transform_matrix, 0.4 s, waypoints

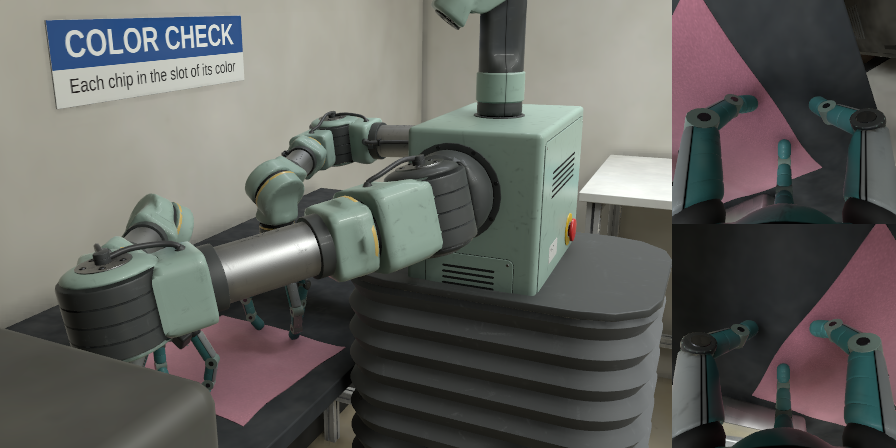R 374 31 16, 0 -3 -100, 9 100 -3, 67, tips 0 -41 146, 36 20 146, -37 20 146. L 397 295 16, 0 3 -100, 10 100 3, 67, tips 0 41 146, 37 -20 146, -36 -20 146. Base. Camera -242 976 522, 46 -84 -28, -88 -47 -2
right matrix: -0.996 0.094 -0.002 0.374 0.094 0.995 -0.033 0.031 -0.001 -0.033 -0.999 0.016; gripper: 0.067; thumb: 0.000 -0.041 0.146; index: 0.036 0.020 0.146; middle: -0.037 0.020 0.146
left matrix: -0.995 0.095 0.004 0.397 0.095 0.995 0.028 0.295 -0.001 0.029 -1.000 0.016; gripper: 0.067; thumb: 0.000 0.041 0.146; index: 0.037 -0.020 0.146; middle: -0.036 -0.020 0.146
base: 0.000 0.000 0.000

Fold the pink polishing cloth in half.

right matrix: -0.996 0.094 -0.004 0.374 0.094 0.995 -0.038 0.032 0.000 -0.038 -0.999 0.013; gripper: 0.060; thumb: 0.000 -0.038 0.146; index: 0.033 0.019 0.147; middle: -0.033 0.019 0.147
left matrix: -0.995 0.095 0.004 0.397 0.095 0.995 0.036 0.294 -0.001 0.036 -0.999 0.012; gripper: 0.060; thumb: 0.000 0.038 0.147; index: 0.033 -0.019 0.147; middle: -0.033 -0.019 0.147
